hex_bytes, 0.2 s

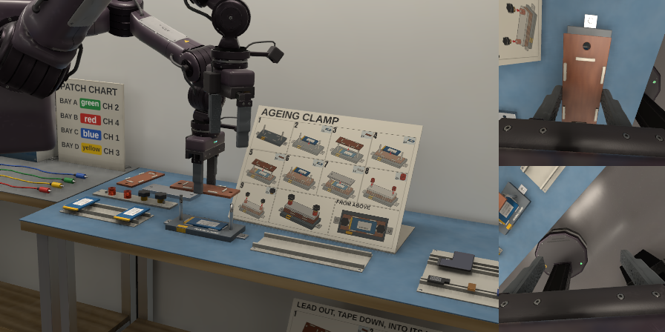R -30 253 1138, 0 100 0, 45 0 -90, 110. L -87 439 1413, 0 100 0, -39 0 -92, 55. Base. Camera 549, 1 27 96, 100 -4 0

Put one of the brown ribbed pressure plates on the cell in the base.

80080480180080080000085085F8788008008008FB800800800
